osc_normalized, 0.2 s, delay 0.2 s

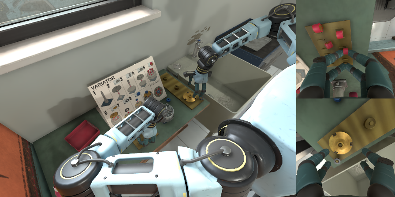R 393 -163 71, 0 0 -100, 85 -52 0, 76, tips 18 -46 131, 19 46 131, -19 46 131, -19 -46 131. L 336 233 27, 1 21 -98, -100 8 0, 6, tips 19 11 130, 19 -11 130, -19 -6 128, -19 6 129. Base. Camera 99 391 684, 50 -38 -78, -59 -80 1

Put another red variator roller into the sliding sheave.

[0.000, 0.000, 0.000, 0.000, 0.000, 0.000, -0.37, 0.000, 0.000, 0.000, 0.000, 0.000, 0.000, 0.000, 0.000, 0.000, 0.000, 0.000, 0.000, 0.002, -0.006, 0.131, 0.000, 0.002, 0.083, 1.00, 0.000, -0.004, -0.007, 0.000, 0.007, 0.000, 0.000, 0.012, -0.006, 0.000, -0.012, -0.006, 0.000, 0.000, 0.000]
